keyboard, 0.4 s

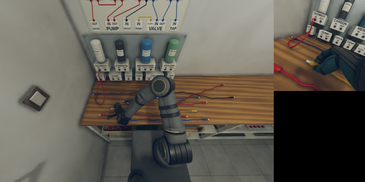R -175 673 343, -47 86 19, 6 -19 98, 8, tips 14 29 104, 21 49 105, 5 51 105. Base. Head 0 52. Camera 1536, 0 79 61, 100 0 0

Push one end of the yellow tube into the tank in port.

> d30 r52 w36 k2 e16 j1 x8 thumb 0 -2 1 index 0 1 1 middle 0 1 0
